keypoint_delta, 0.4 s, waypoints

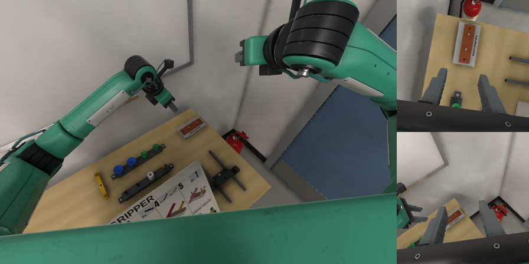R 127 255 402, -16 62 77, 98 4 17, 48. L -109 521 492, 29 93 23, 63 0 -78, 48. Base. Camera 742, 0 82 57, 100 0 0

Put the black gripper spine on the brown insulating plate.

R459580507547540483548539446 L464468479500500500500500500 B500500500
